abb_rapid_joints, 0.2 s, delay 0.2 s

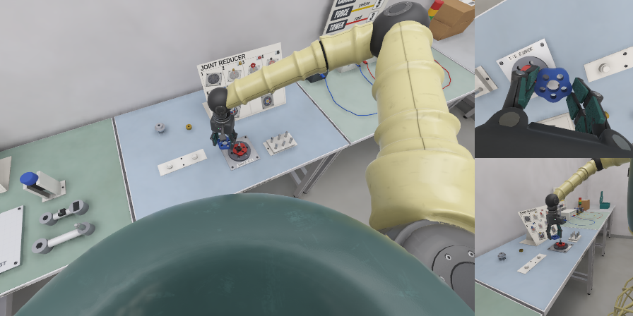R joints 94 32 59 112 82 62 -73, 631 -66 116, 0 0 -100, 44 90 0, 62. Torso joints 838. Base. Head -12 59. Camera 116 -14 850, 50 -10 -86, -21 -98 0
MoveAbsJ [94.0,32.5,58.8,111.8,81.7,61.9,-73.2], vmax, fine, tool0;
g_MoveTo 62.5;
Set_torso [837.8];
Set_base [0.0,0.0,0.0];
Set_head [-11.9,59.5];

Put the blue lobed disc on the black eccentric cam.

MoveAbsJ [94.6,37.8,55.8,112.3,80.8,60.0,-80.7], vmax, fine, tool0;
g_MoveTo 53.8;
